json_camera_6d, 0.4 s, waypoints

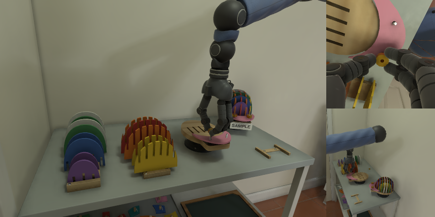R 171 68 698, -5 95 32, 57 29 -77, 13, tips 0 -19 176, 15 16 177, -15 17 178. Camera 1216, 5 -95 -32
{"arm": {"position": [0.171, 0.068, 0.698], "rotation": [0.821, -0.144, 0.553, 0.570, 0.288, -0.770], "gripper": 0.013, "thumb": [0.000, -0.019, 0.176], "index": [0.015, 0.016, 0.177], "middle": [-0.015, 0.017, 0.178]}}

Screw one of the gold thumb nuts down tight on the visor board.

{"arm": {"position": [0.171, 0.072, 0.699], "rotation": [0.820, -0.144, 0.553, 0.570, 0.288, -0.770], "gripper": 0.000, "thumb": [0.000, -0.010, 0.173], "index": [0.015, 0.012, 0.176], "middle": [-0.015, 0.009, 0.175]}}
